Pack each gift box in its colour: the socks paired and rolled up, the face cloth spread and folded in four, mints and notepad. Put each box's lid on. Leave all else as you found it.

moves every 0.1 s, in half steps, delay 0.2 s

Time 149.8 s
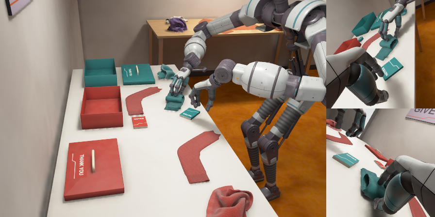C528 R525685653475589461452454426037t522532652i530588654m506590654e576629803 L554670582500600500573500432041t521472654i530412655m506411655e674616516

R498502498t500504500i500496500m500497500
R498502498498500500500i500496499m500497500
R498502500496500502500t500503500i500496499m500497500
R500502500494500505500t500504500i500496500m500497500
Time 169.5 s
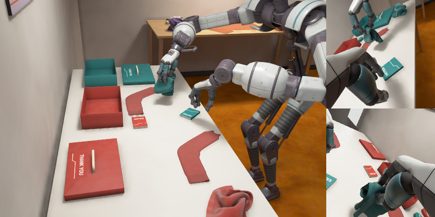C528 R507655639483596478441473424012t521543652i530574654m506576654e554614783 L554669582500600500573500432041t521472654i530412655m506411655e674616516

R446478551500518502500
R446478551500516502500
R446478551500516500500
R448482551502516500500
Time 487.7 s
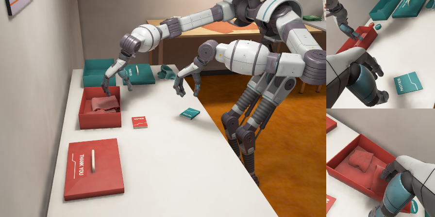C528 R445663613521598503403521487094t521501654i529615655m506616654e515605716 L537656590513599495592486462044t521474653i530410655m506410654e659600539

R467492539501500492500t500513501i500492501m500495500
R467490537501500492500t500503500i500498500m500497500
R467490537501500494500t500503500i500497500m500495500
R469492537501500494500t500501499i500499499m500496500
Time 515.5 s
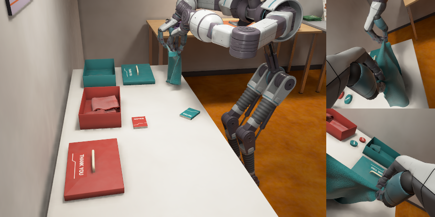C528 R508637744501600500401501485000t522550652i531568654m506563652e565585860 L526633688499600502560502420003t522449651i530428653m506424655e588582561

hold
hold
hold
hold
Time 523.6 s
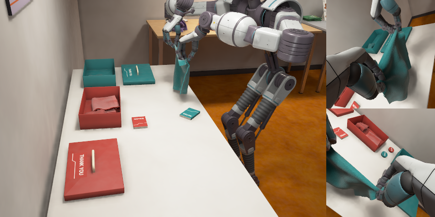C528 R520625696520598507408522468000t522551651i531569655m506563652e520596811 L537633643499600501586501449003t521449651i530428653m507425654e632580540

R442552483497500510500 L442556477
R432552480495500512500 L431550474
R432552480493500515500e506520503 L427548475
R428552479493500515500e506520501 L425546473e459514512
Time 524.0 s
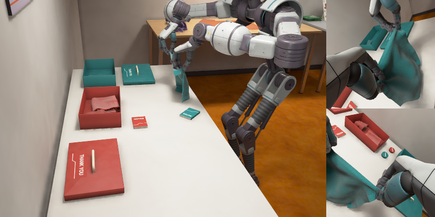C528 R512635693516598506407518468000t522551651i531569655m506563652e520600811 L528643640499600501586501449003t521449651i529428653m507425654e629584541

R422552477493500517500e504524498 L421544473e457512516
R416552478493500517500e506526495 L417542469e455516518
R422550481493500517500e506526495 L421542471e457518518
R451532488e504516500 L450526482
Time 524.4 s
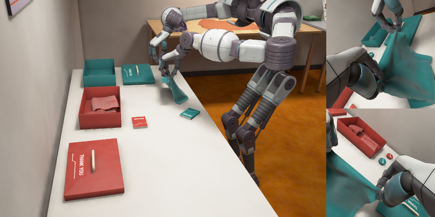C528 R493647686505600502406505467000t522551651i531569655m506563652e521607808 L510654634500600501586501449003t521449651i530428653m507425654e618589544

R482514500 L481510494
hold
hold
hold
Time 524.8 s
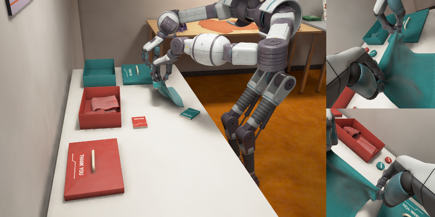C528 R486651684501600501406501467000t522551651i531569655m506563652e521609807 L503657631500600501586501449003t521449651i529428653m507425654e615590546

L498504498
hold
hold
hold
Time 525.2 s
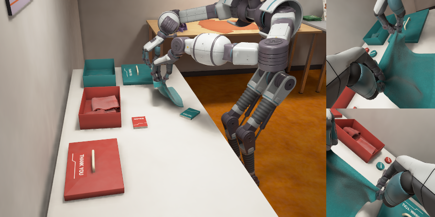C528 R486651684500600500406501467000t522551651i531569655m506563652e521609808 L504657631499600501586501449003t521449651i530428653m507425654e615590546

hold
hold
hold
hold
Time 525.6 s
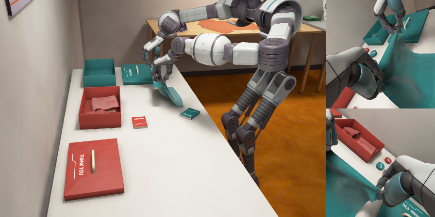C528 R487651684500600500406500467000t522551651i531569655m506563652e521609808 L504657631499600501586501449003t521449651i530428653m507425654e615590546

R471528493 L473526488
R444554483 L446550477
R432570478 L431564472
R430568478498500502500e496522476 L429562472e460524522
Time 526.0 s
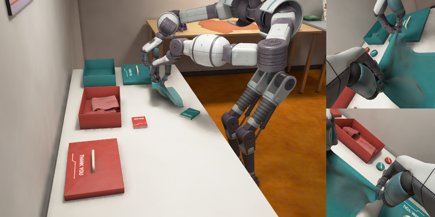C528 R481657682501600500406501467000t522551651i531569655m506563652e521611805 L499662629499600501586501449003t521449651i529428653m507425654e612593548

R438566482497500508500e498524480 L435558472498504502500e460522524
R444562483495500512500e504530482 L443554473498510502500e462524526
R446562483495500514500e506534481 L445554475498510502500e462528528
R448564483495500514500e507532483 L445554475498510500500e462530528
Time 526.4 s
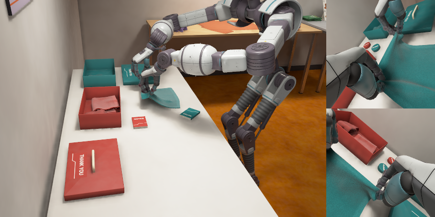C528 R469669677498600500406498467000t522551651i531569655m506563652e520615800 L486673624499600501585501447003t521449651i529428653m507425654e605597551

R461556490495500514500e507530491 L458548480500508500500e470526523
R476540496495500512500e510524499 L473532488500508502500
R486530499495500511500e510520501 L483522492498506502500
R488526499495500511500e508518501 L487520493498506500500
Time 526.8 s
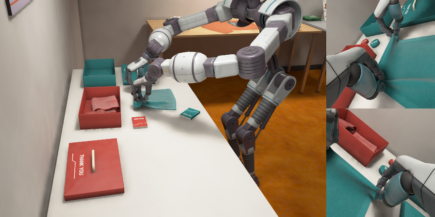C528 R459681673489599497406489467000t522551651i531569655m506563652e520622796 L477683619500600501580501440003t521449651i529428653m506425654e598603557

R492520501 L492516497
L494508499
hold
hold
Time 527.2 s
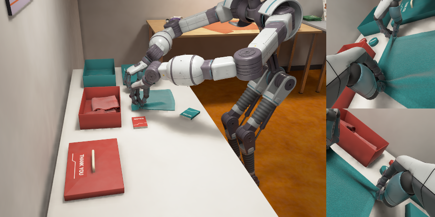C528 R457685672484599494407483468000t522551651i531569655m506563652e522625795 L474686618500600501578501437002t521449651i529428653m506425654e595605559

hold
L498504500500512502500
L498510500500526502500
L498512500500530500500
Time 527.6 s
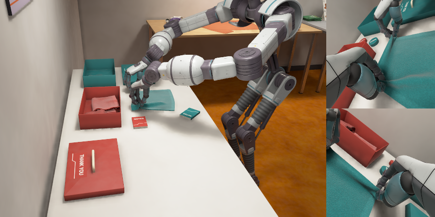C528 R457685672484599494407483468000t522551651i531569655m506563652e522625795 L475686618499600501577501437002t521449651i529428653m506426654e595605559

L496512500500530500500t501491497m500505498
L496510500500532502500t501495499i500504499m500504499
L500510502500530502500t500504501i500499500m499500500
L502506496500518500500t499511502i500495501m500496500
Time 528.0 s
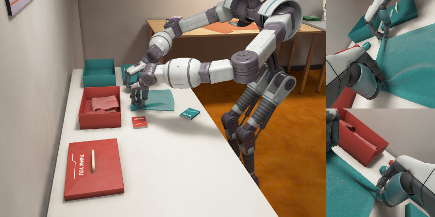C528 R457685672484599494407483468000t522551651i531569655m506563652e522625795 L474688618499600501561502421002t522450651i529428653m506426654e593610562

L503504492t499510502i500497501m500498500
L505504491t499512502i500494501m500495500
L505504491t500507501i500498500m500498500
L505506489t500509501i500494500m500496500e504494496
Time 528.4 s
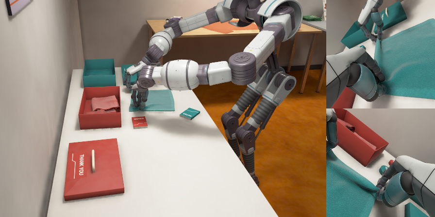C528 R457685673484598494407483468000t522551651i531568655m506563652e522625796 L475689617498600502552502414015t521459653i530424654m506423654e592612564

R498500500 L505506489t501505500i500497500m500499500
R494500499t501508498i499491497m500502501 L505506491t501509500i500494500m500496500
R492500497t500500501i499498499m500506502 L503506494i501497500m500498500
R489500495t500491502i499506500m500511503 L503506494t501510501i501494500m500494500
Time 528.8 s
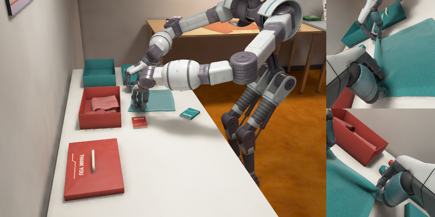C528 R457685673484598494407483468000t522551651i531569655m506563652e522625796 L476690615498600502552502414026t521465653i530418655m506419654e592611563

R490500497t500494502i500502500m500506502 L503506494t500508501
R490500497t500491501i500505500m500506501 L503506494t500511501i500492500m500492500
R490500497t500492500i500506500m500506500 L503506494t500512500i500491500
Rt500494500 Lt500511500m500497500
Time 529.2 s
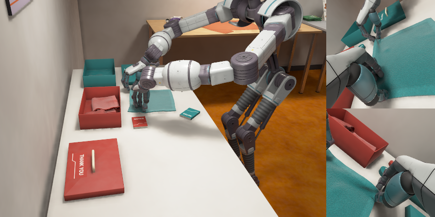C528 R455685672484598494407483468008t521544653i530572655m506572654e521625794 L476689614498600502552502415038t522471653i530413654m506414654e593611563

Li499496500
Lt500503500i499498500
Lt500492500i500504500m500501500
Lt501485498i500509499m500503499
R502500498500502500500 Lt501480497i500512498m500505499
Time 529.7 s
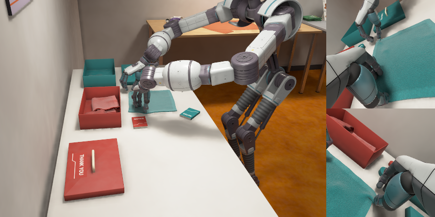C528 R454685672484598494407483468020t521538653i530578655m506578654e521625794 L477690614499600502552502415050t522478653i530405654m506410654e594611562

R510500497502514496500 Lm500505499
R522498494503528490500t500499500i500501500m500501500 Lt500495500i500504500
R527498491503534488500 Lt500502502i500500501
R527498491503532488500e490506459 Lt499505502i500499501m500501501
